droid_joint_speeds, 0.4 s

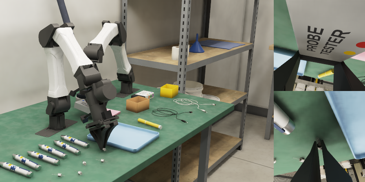R joints -20 -7 137 22 89 0, 332 -395 17, 44 -15 -89, 34 94 1, 8. L joints 83 33 81 57 118 80, 154 -133 41, 49 -8 -87, 4 100 -7, 56. Camera 983 -1456 582, -42 86 -28, 89 45 3

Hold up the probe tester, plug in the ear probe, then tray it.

[0.06, -0.14, -0.06, 0.18, 0.02, 0.06, 1.00, -0.58, -0.06, -0.16, 0.13, -0.78, 0.26, 0.39]
